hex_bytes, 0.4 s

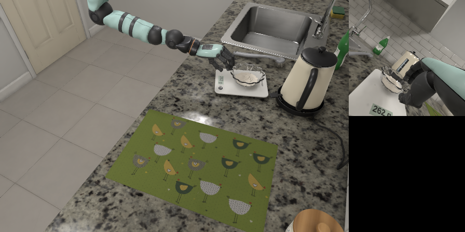R 202 639 872, 57 80 -19, 77 -60 -21, 32, tips 15 23 124, 23 70 125, 5 70 125, -13 71 121, -33 71 110. Base. Camera 738, -1 73 68, 100 1 0

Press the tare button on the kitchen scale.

64D77B851A627C390AA93800800800800800800800800800800800800800800800800800800
